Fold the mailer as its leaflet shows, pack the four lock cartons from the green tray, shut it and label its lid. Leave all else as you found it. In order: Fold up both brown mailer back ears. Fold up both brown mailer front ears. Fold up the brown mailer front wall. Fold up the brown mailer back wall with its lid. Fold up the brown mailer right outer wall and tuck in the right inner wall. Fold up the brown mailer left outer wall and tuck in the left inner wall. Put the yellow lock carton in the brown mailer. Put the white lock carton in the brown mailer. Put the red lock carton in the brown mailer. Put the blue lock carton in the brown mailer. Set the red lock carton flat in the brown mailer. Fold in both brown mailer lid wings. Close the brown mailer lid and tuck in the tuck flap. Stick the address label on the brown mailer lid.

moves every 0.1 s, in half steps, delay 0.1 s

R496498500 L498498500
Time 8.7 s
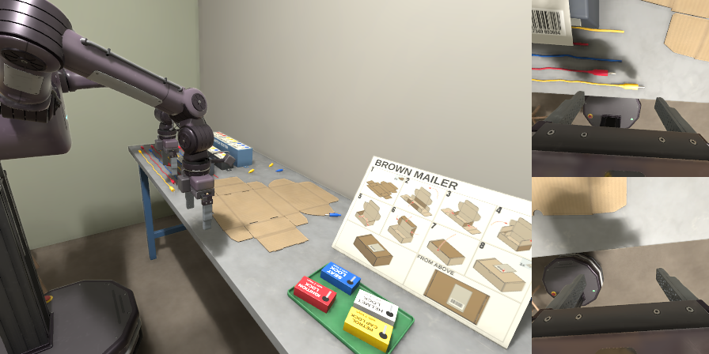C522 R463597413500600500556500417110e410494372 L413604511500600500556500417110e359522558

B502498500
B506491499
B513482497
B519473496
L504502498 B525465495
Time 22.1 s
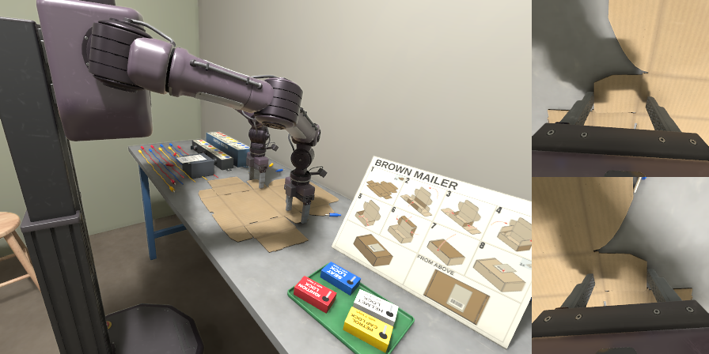C522 R537620463500600501550500413081e509517402 L500620527501600499550499413081e435510533

R476440533531498518464e512486457 L516438463469502482464
R470444546537498522500 L523444453463500480500
R463460556539498524463 L527460444461500478460
R465494554533498520500 L527492444465502482467
R474522541523500515500 L520522457475502489500
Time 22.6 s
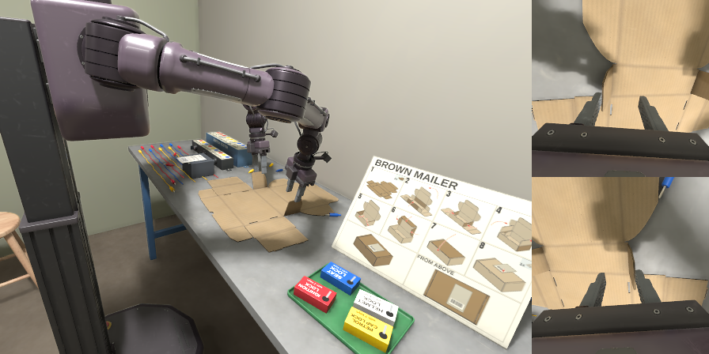C522 R532604471486596526548530417038e511513391 L504604519516595475547470417049e426506542

R476542535512500507500 L520544459486500493500
R480564531504500504500 L518564463
R480558535504500502500 L520560463e530534466
R481554523502500500506 L510552471500500498506
R485530511 L501530484500500498500
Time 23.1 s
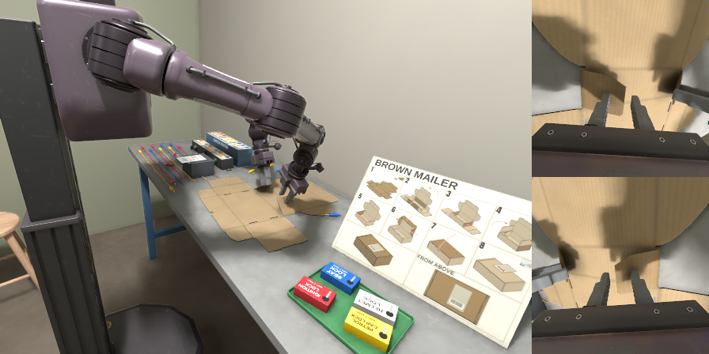C522 R526616482479591536545542421032e509522395 L511616508520591463545458421032e429515538

R490498503500500498515 L498498492500500498515
R498504500500500500500 L496496498500500500500
hold
hold
hold
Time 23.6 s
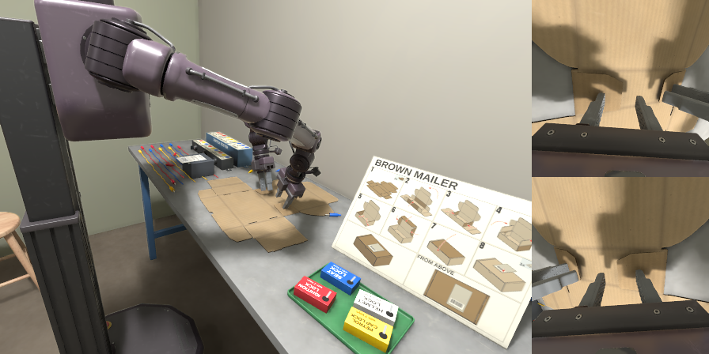C522 R525619483479591536545542421047e508524397 L511618506521591464545458421047e431517536

R500502498500500500485
hold
hold
hold
hold
R498490500500500500524 L496494502502500500509
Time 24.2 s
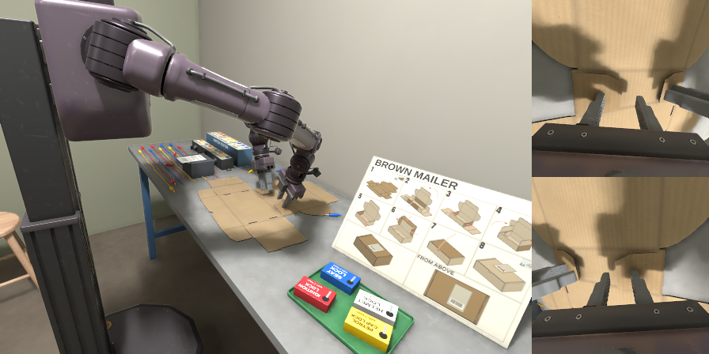C522 R525619483479591536545542421032e508524398 L511619506520591464545458421047e431517536

R490452503496502498500 L496456494504500502500
R478418499494502494530 L489420487508500504514
R458430470490500493500 L455430486512500507500
R446466433486500493536 L415466489515500509507e466466532
R441496413483500491500 L396494494515500509500e456480534
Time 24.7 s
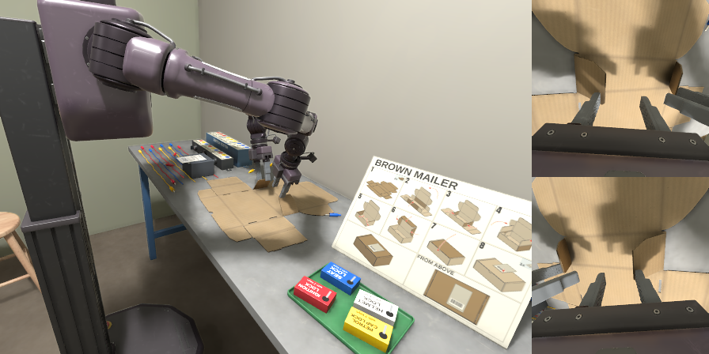C522 R519606479483594530546534418053e510518392 L505606505517594471547466418067e427510540

R443510409483500491514e501492444 L392508498515500509506e456490530
R443516407484500493500e499494448 L390516500515500509500e461494522
R443514409486500493506e495498450 L392516500515500509506
R441516407486500493500e493500452 L392516498515500509500
R443516407483500491500 L392514498515500509500
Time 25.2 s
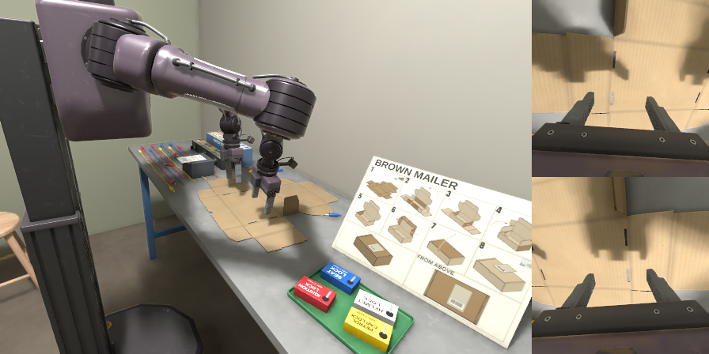C522 R503609454491598516548518414080e510517374 L475609504509598485549482415080e414506549

R443516407483500491500 L390514498515500509500
R447514415486500493500 L400514497515500509500
R467508448 L438508499
hold
R500500498498500500500
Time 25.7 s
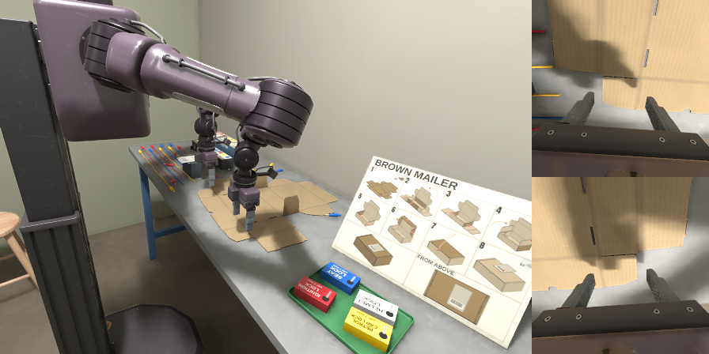C522 R491612434498600505549506413080e508517363 L452612504503600495550495413080e405507553

hold
L498500498
R496504500 L496504496
R490534499 L492534494502502500500
R488564497 L488562495e516530491
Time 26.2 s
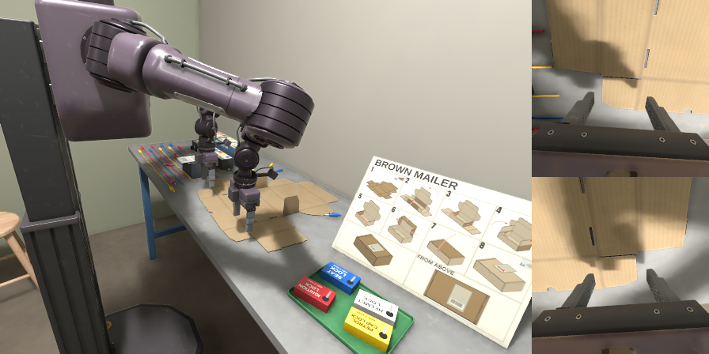C522 R492614435498600505549505413080e508517364 L452613503503600495550495413080e405507553

R492556500 L492556494e516524491
R494532504 L500532494
R492512508 L503512490
R489506515 L505504486
R487504517 L507502482
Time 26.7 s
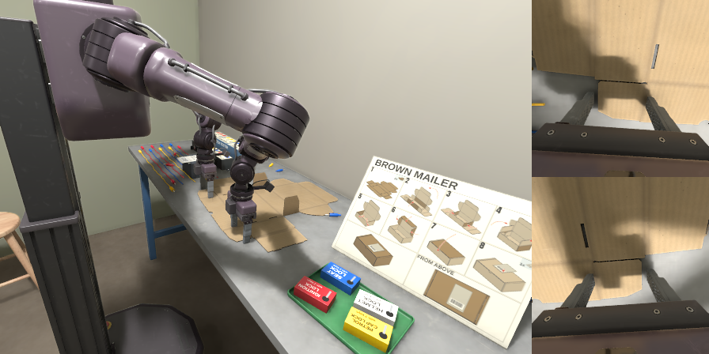C522 R490623435499600503549503413081e507523367 L451623502502600497549497413080e409512551

R491504515 L507502486
R492500508 L504500492
R494498508502500502500 L504496492498500498500
R494492506498500500500 L504488492502500502500
R494482506496500496500 L504480492506500502500
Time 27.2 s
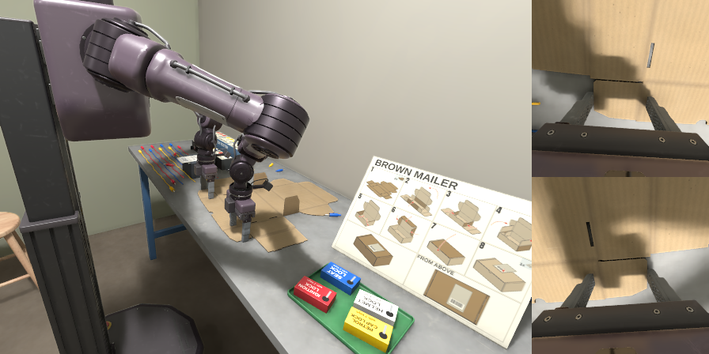C522 R489623436498600502549503413081e508523369 L452623501501600498549498413081e410513550

R493468510502498500500e506484508 L505468488500500498500
R489456517512500505474e503478484 L507458484488500493474
R482442529527500513500e495476452 L514442471475500485500
R472432542537500520460 L522432457465500480460
R465442554543500526460 L529444442457500476460
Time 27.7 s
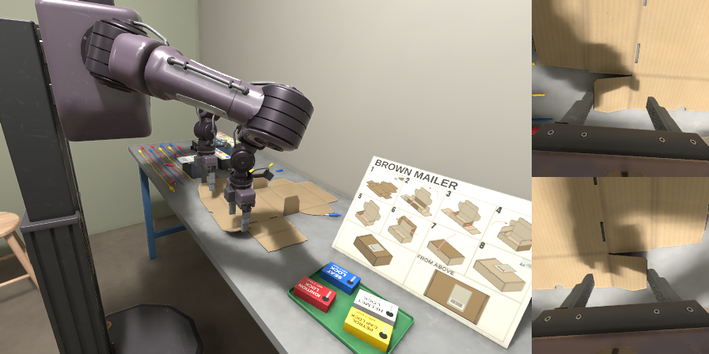C522 R488613439495599510549512413081e508519366 L454612498506599490549489414080e407509552

R460468566545498526460 L534468432455502474460e445506513
R459518564533498520475 L535516436465502480475
R469554552519500515500 L527552448477500491500
R476582537 L520582461
R478568541 L524568461496500496500
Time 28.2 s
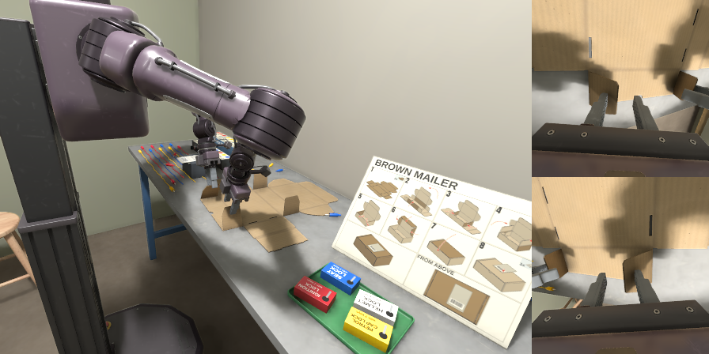C522 R479612453479591535545541420040e505521359 L461612484519591465545460420033e399511554

R483538521 L509538473
R488506505502500498516 L499506488500500498529
R496454500498496494500e513474509 L502454496504500502500e514472501
R504410502493488490524 L514416505510500503540e524446503
R512418491493472482500 L537430526520500507540e546452492
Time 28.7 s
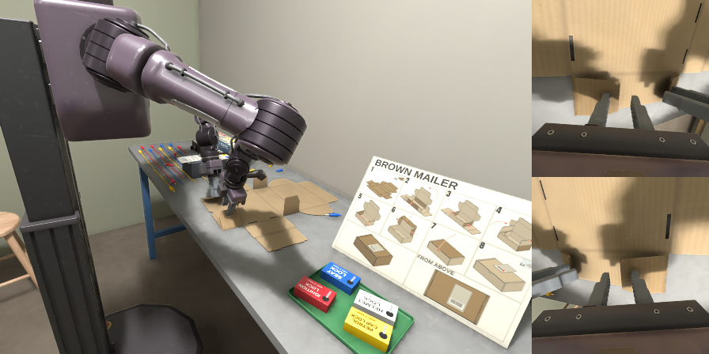C522 R477612458481592534548539421032e506525365 L465612480519592466545461420032e405516552

R513450477495456476527 L553470547529500510540e567468476
R514470471497448474500 L561494557531498510540e574478466
R514480469499446476509 L561506559531498510540e574482460
R510488471497446476500 L557512559533498510538e574488454
R507492474497446476510 L555520557530498508500e571496448
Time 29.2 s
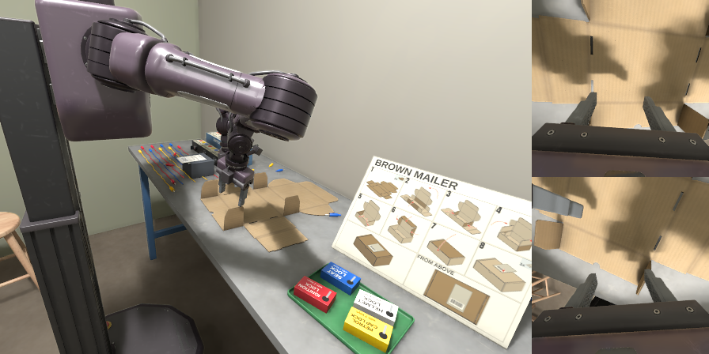C522 R481601451489596524583522450073e509515366 L480607494511599492548488413076e421507545

R507494478497446478500 L540554544524500507500
R505498480495446480510 L526582531516500505500
R505500484495446482500 L511570513
R503502486493446482510 L500538504
R501502486493444482500 L496520500
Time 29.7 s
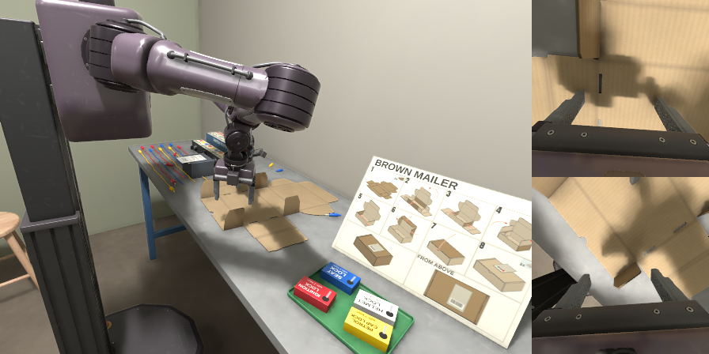C522 R484601446497598517600503499100e510511367 L489622502505600507549504413110e434512534

R501502488493444482500e505488522 L494520502
R503506488493446482500e505488522 L494524502
R505506490493450484500e505490518 L494528502
R506504494496470492500 L494530502
R504502498498490498500
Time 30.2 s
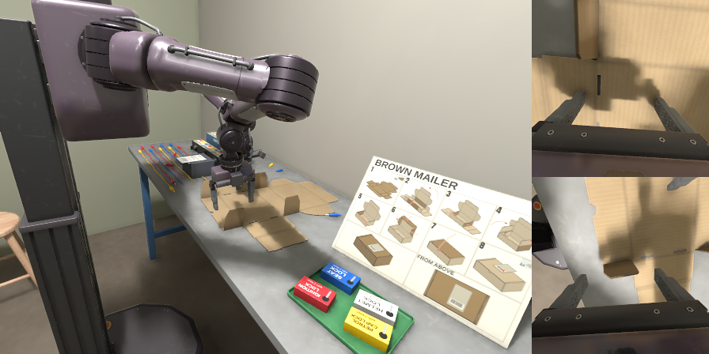C522 R484602442506599511588490547104e511508372 L489623502507600504549500413109e433514535

hold
R500500502
R500504502
R506532504
R510562505
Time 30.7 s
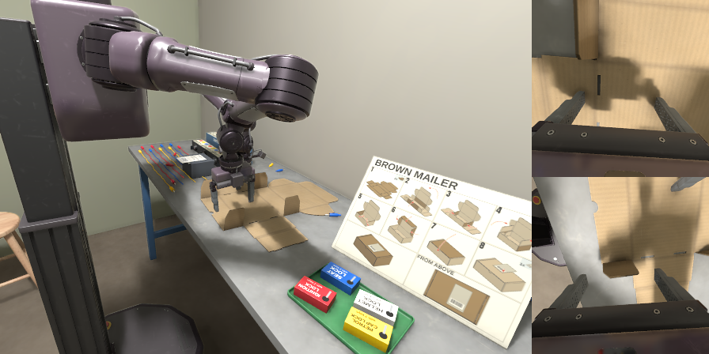C522 R484603442506599511587489548104e511508373 L489623502507600504549500413109e433514534

R512574505
R512568505
R514536507
R517504509
R515486509
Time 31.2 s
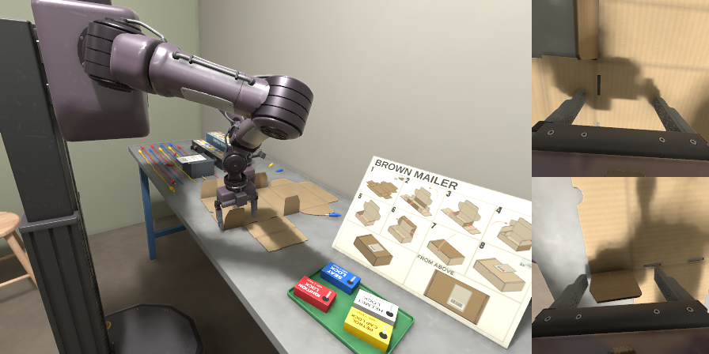C522 R488618444506599511587490548104e510516375 L489623502507600504549500413109e433514534

R512478507500498500500
R517468509e504478502
R525460515e506472502
R535458520e504476504
R543458526e504478506
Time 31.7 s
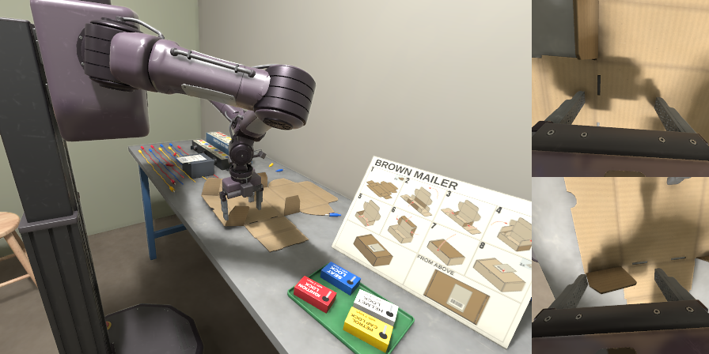C522 R492610446505599511586491549105e511512375 L489623502507600504549500413109e433514534

R552468529e504480508
R556480531e503486514
R558494533e503490518
R558506533 L490530501508502502500
R552518527 L490530501514502493500
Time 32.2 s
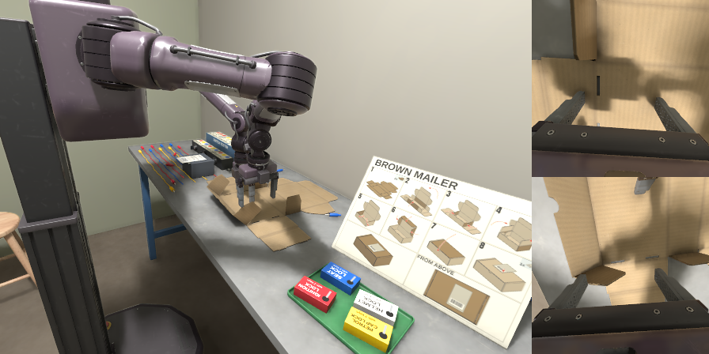C522 R504603453503599510587493549105e512507379 L490623502508600505550500413109e433514534

R539526520 L488530501519502483500e486530505
R523526511 L488528501526502471500e473546511
L488528501530500462500e467554512
L488528501528500464500e472552504
L488528501525498475500e482546497
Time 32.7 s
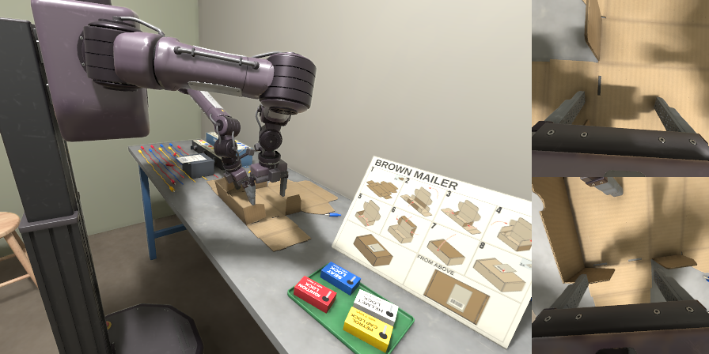C522 R511603458504599510587492549103e513507383 L490622502537591521549501413110e426519539

L486532499515496485500e490536495
L484534497
hold
hold
R500520496504498494500 L486536499496492504500
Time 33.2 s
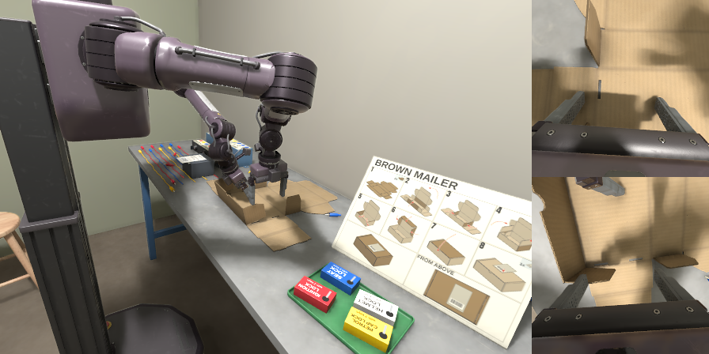C522 R511604457503599510587493549103e513507383 L490621502542587527547504412110e423523540

R502518496504494494500 L488536501489492519500
R502516496 L488536501487494527500
R504516498 L490534503490498529500
R510516501 L490532503495498522500
R514516505 L490532503501498512500
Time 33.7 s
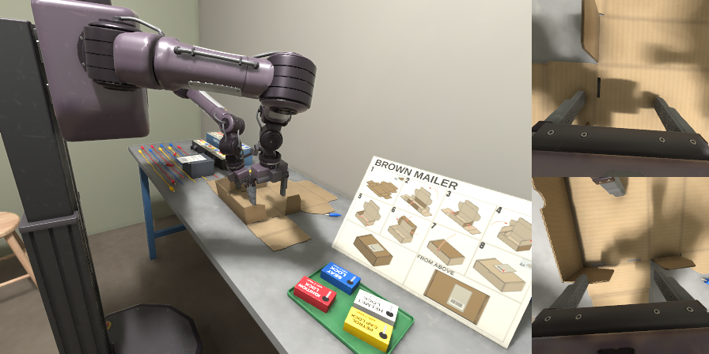C522 R512604458504599511585491551103e513507382 L490623502526596515549500413109e424523539

R514518507
R512516505 L488530503506498502500e511508487
R508514502 L488530503512498491500
L488528501519498483500
L490528501521498479500
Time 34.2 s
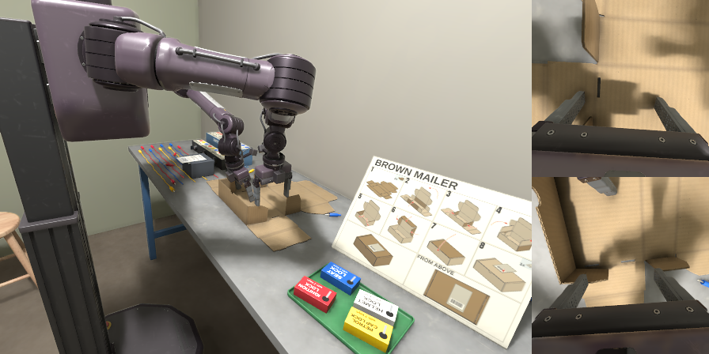C522 R515605460504599511585491551103e512508384 L490622502531593518549500413109e424523540

L488528501521498479500
L490530503515498489500
L490530501
hold
hold
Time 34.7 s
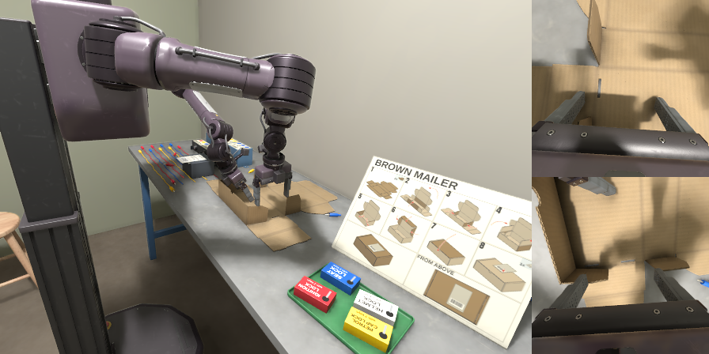C522 R515605460504599511585491551104e513508384 L490622502544586526549501413109e421524541

R498504498 L490532503508496502500
R500496502 L488534503510496497500
R517478513
R540462528500500500500
R560476541
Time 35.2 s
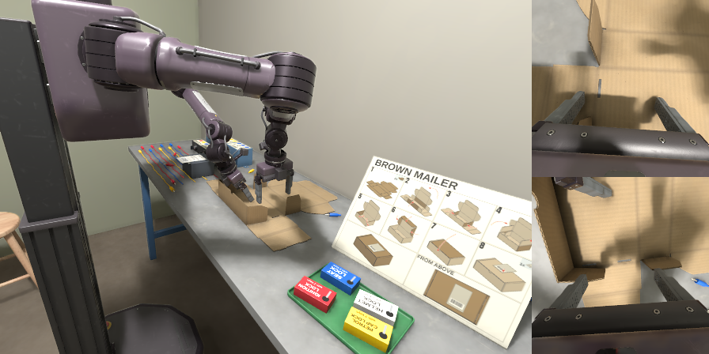C522 R517602461505599511585490551104e513507385 L490622502546585527549501413110e421524541

R573502546498498502500
R566526542496498504500
R552544533496500508500
R523566515495500510500e484532569
R500582498493500512500
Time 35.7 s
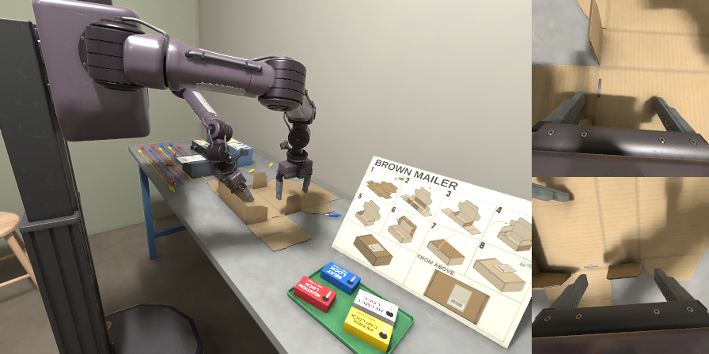C522 R533607472499600508585497552104e511508401 L490622502545585527549501413110e421524541

R494566494494500508500
R496540496
R494516494
R487500491
R487486491
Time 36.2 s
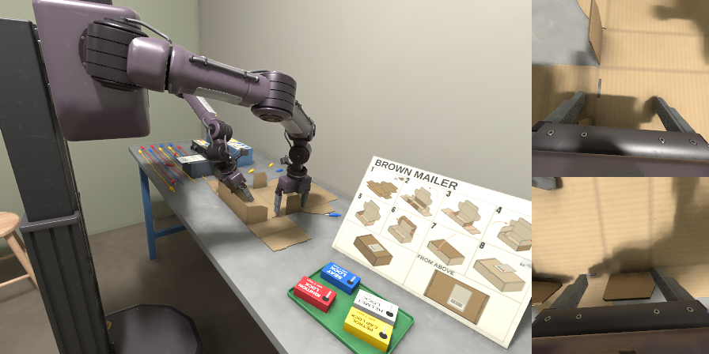C522 R531619471494600505585503552104e507516408 L490622502545585527549501413110e421524541

R490476493
R481470489498500504500
R475462483496498506500
R465458478494498508500
R454460470493500510500
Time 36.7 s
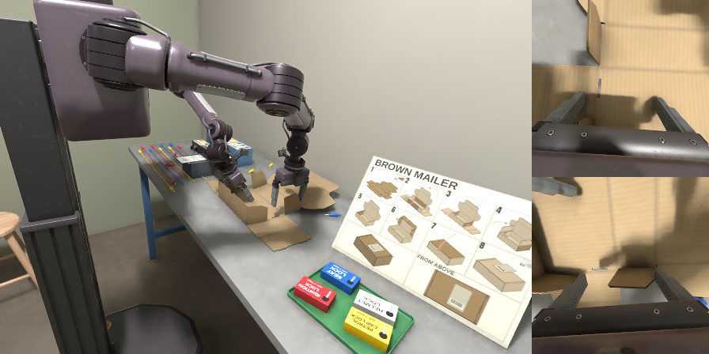C522 R528610469493600504585503553106e510511402 L490622502545585527549501413109e421524541

R448472465493500510500
R446486463
R444502463498498502500e506498466
R448516463500500498500
R452524467502500498500
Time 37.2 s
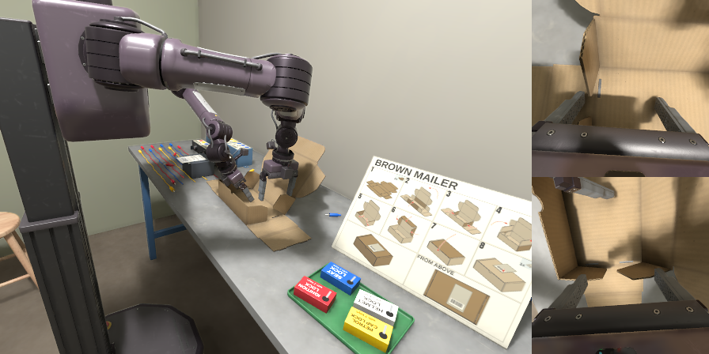C522 R516603461493600504585504553105e512507392 L490622502546585527549501413110e421524541

R462528472500500500490
R477526483498500502500
R492522492498500502480
R500520496
R502520498496500504500
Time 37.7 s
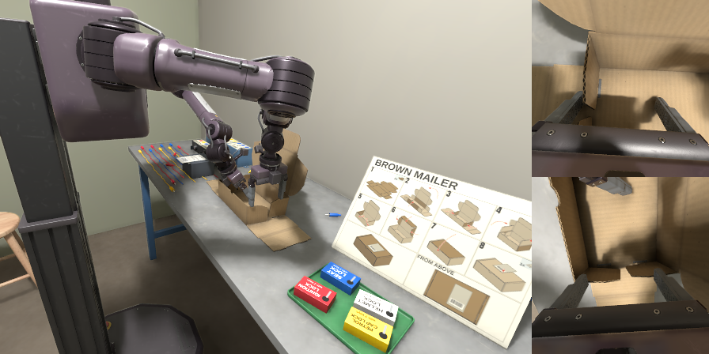C522 R509606457498600507585498553097e512509384 L490622502545585527549501413110e421524541

R506516500
hold
hold
hold
hold
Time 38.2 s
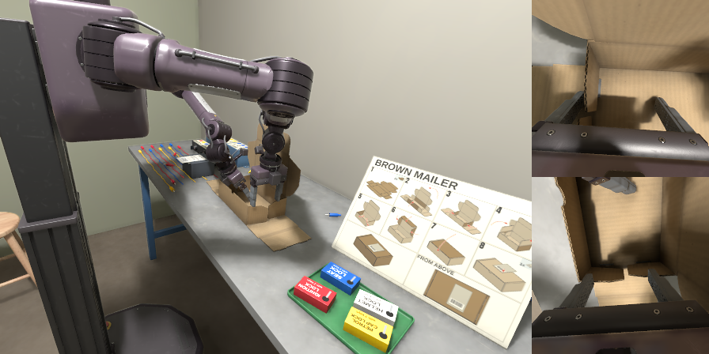C522 R509606457495600505585501553085e512509386 L490622502546585527549501413109e421524541

R506516500 L490516503501494510460e509508489
L490500505493492518460
L486496509491496521460
L481496513489498517500
L479498513487498517460
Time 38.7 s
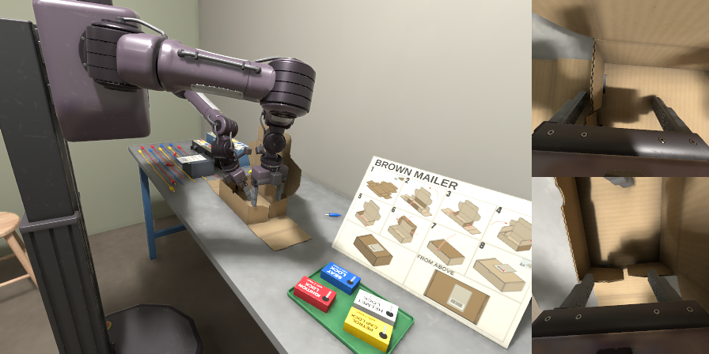C522 R509606457496600506585501553084e512509385 L488622503534591522552501414095e421524541

L479500515487500519460
L483500515491500515460
L483502515495500510460
L487504511496500504460
L492504508500500500465
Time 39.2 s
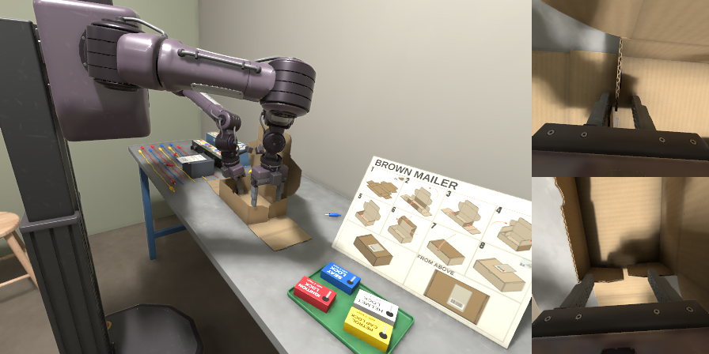C522 R509606457496600506585500553084e512509385 L483622508522597514552500415027e418522544

R500516498 L494504504
L500504498
hold
hold
R507484488500514500485 L500512498
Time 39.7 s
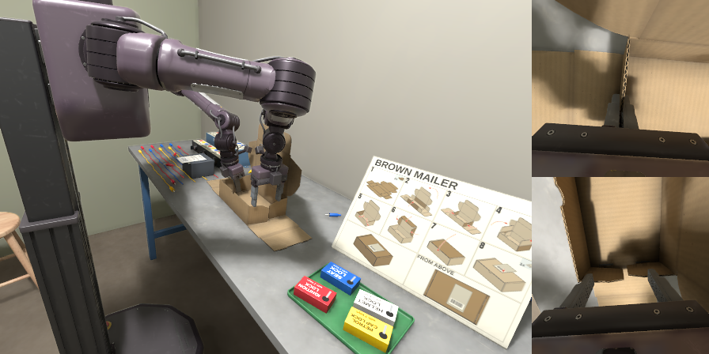C522 R509606457496600506585500553084e512509385 L482622509523596514552500415003e417522545

R515456477500528500475 L498518498
R520458467500540500500 L498520500
R520484455498548502469
R521498451496552502500
R521502453496554502493
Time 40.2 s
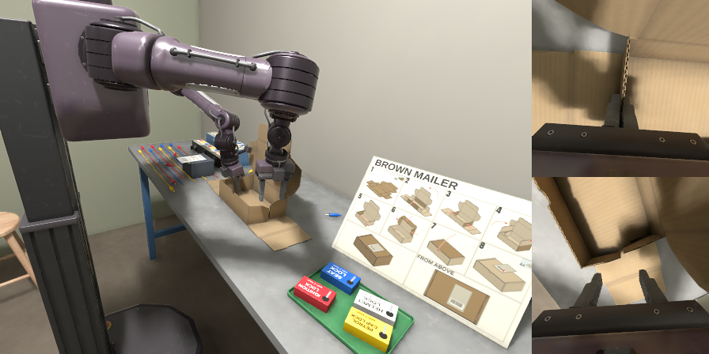C522 R514600448497600506598502522053e512507376 L482622509523596514552500415003e416522545

R520506457498554502500e494500466
R520512461498554504500
R522518467498554504500
R524524471498554502500
R525530475498554502500
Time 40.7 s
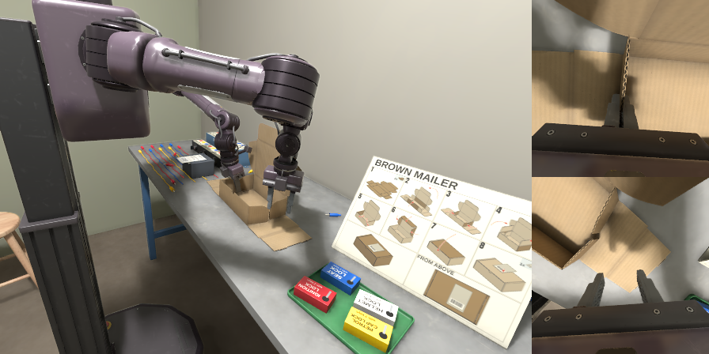C522 R520603437497600505595504469050e510508366 L482622509523596514552500415003e416522545

R525534479498552504500
R525536479498552504500
R523538479500554502500
R523538479500554502500
R523534481500550504500e498510500
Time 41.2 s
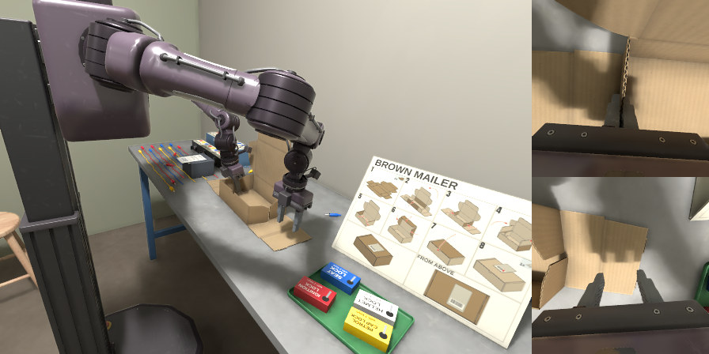C522 R527613431497600506567506426050e508514363 L482622509523596514552500415003e416522545

R513520489500530502500e500504502
Le510502493
hold
hold
hold
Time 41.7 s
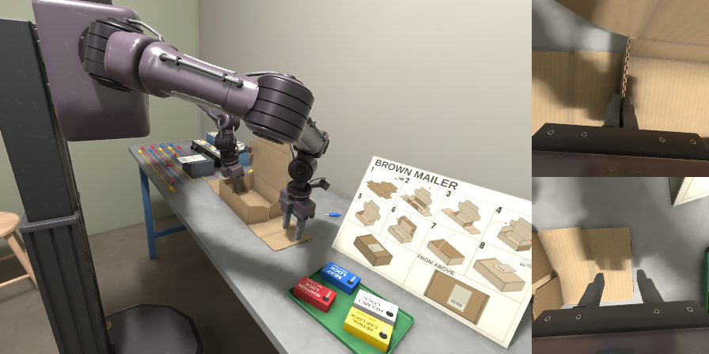C522 R529616429497600506552507415050e508515362 L482622509523596514552500415003e417521545

hold
R500500502
hold
R500500502
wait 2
R500522500
R500540498
R498538498
R498526502
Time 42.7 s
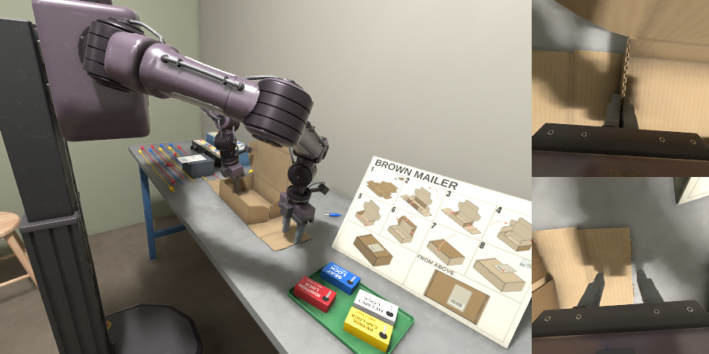C522 R529621428496600506552507415050e508517363 L482622509523596514552500415003e417521545

R494512508
R491508515
R489506517
R489506519
R491502515
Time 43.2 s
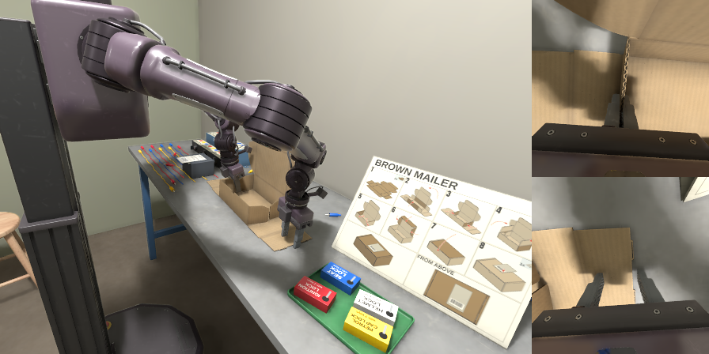C522 R529623429498600505552505415052e508519366 L482622509523596514552500415003e417521545

R491498515
R496490508
R496478506
R495466510
R491458517
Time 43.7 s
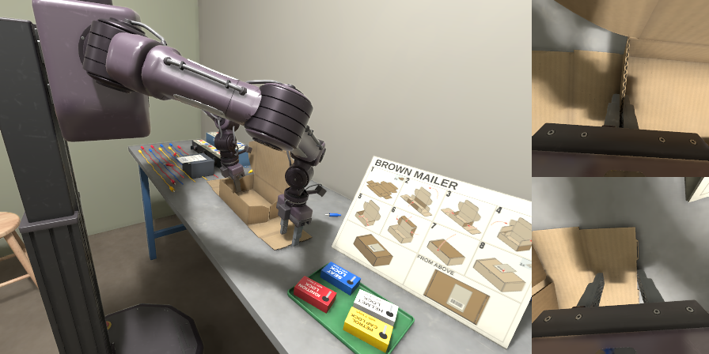C522 R528621430497600505552506415051e508518365 L482622509523596514552500415003e417521545

R483450527504500504500
R476446539508500506500
R467452552512500507500
R469466552512498507500
R496490504502498502500e502490500
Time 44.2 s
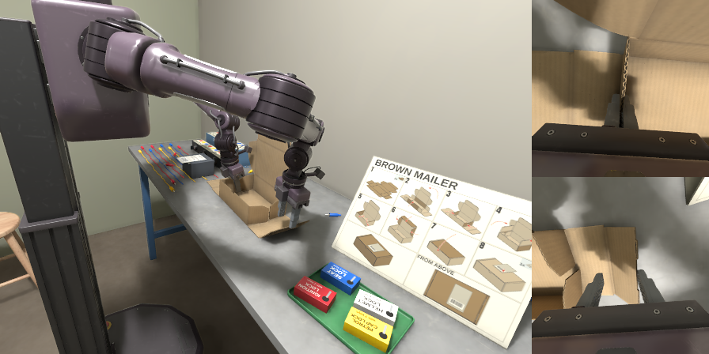C522 R525608436495599509551511415052e509515364 L482622509523596514552500415003e417521545

R529516450492500494500
R539554440492500494500
R524580459
R502562496
R485524523
